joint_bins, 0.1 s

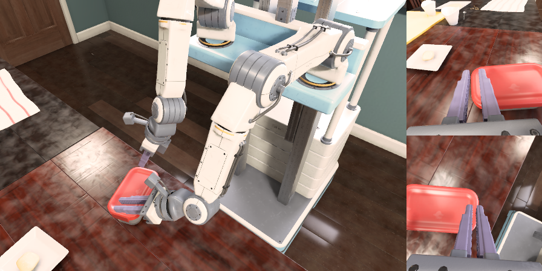R joints -24 52 104 134 -36 133, 714 -106 110, 15 -39 -91, -93 -36 0, 6. L joints -2 75 78 99 57 29, 849 -40 106, 33 -84 -42, -93 -37 0, 15. Torso joints 763. Camera 1041 406 766, -55 -47 -69, -64 77 -1

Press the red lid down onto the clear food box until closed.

126 118 131 135 122 120 146 132 121 133 124 130 129 175 128
